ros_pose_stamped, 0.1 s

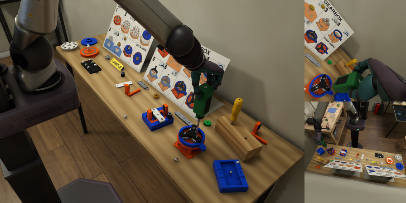R 475 -322 292, 3 -18 -98, 100 7 2, 36, tips 14 19 125, 24 70 125, 6 71 125, -10 43 56, -22 42 51. Base. Camera -17 -722 762, 44 62 -64, 82 -58 0
pose: {position: {x: 0.4754, y: -0.3216, z: 0.2918}, orientation: {x: 0.679, y: 0.729, z: -0.055, w: 0.070}}
gripper: {position: 0.0360}
thumb: {thumb_x: 0.0138, thumb_y: 0.0193, thumb_z: 0.1245}
index: {index_x: 0.0236, index_y: 0.0699, index_z: 0.1251}
middle: {middle_x: 0.0058, middle_y: 0.0708, middle_z: 0.1253}
ring: {ring_x: -0.0098, ring_y: 0.0429, ring_z: 0.0560}
little: {little_x: -0.0220, little_y: 0.0421, little_z: 0.0509}
base: {forward: 0.0000, left: 0.0000, turn_left: 0.000}

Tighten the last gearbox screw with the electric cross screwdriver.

pose: {position: {x: 0.4744, y: -0.3229, z: 0.2913}, orientation: {x: 0.691, y: 0.718, z: -0.055, w: 0.069}}
gripper: {position: 0.0209}
thumb: {thumb_x: 0.0165, thumb_y: 0.0517, thumb_z: 0.1154}
index: {index_x: 0.0221, index_y: 0.0551, index_z: 0.1211}
middle: {middle_x: 0.0048, middle_y: 0.0547, middle_z: 0.1183}
ring: {ring_x: -0.0099, ring_y: 0.0423, ring_z: 0.0558}
little: {little_x: -0.0213, little_y: 0.0413, little_z: 0.0516}
base: {forward: 0.0000, left: 0.0002, turn_left: 0.000}
